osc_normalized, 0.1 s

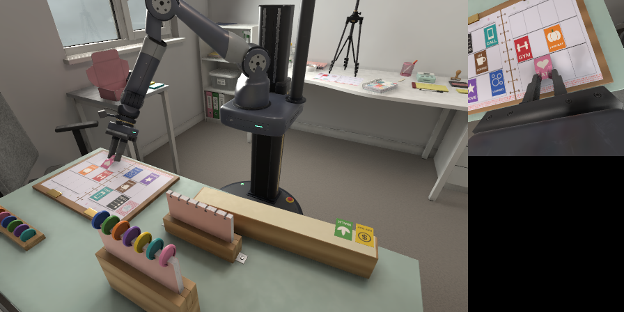R 513 -339 809, 61 0 -79, 0 -100 0, 26. Base. Camera 977 420 1293, -74 -41 -53, -48 88 -1

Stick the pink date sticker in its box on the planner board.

[0.001, 0.011, 0.001, 0.000, 0.000, 0.000, 0.53, 0.000, 0.000, 0.000]
